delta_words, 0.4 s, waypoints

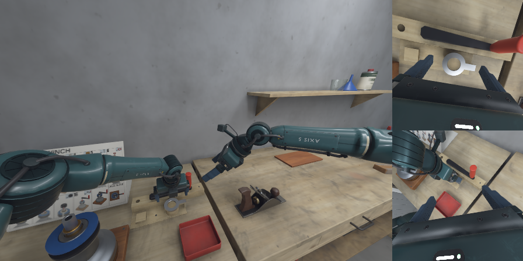R 56 292 410, -61 76 25, 39 0 92, 110. L -103 456 442, -9 94 33, 96 0 29, 110. Base. Head -18 19. Camera 540, 0 33 94, 100 0 0

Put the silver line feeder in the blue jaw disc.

R right 0 L right 13 down 16 away 2 ccw 1 B500500500
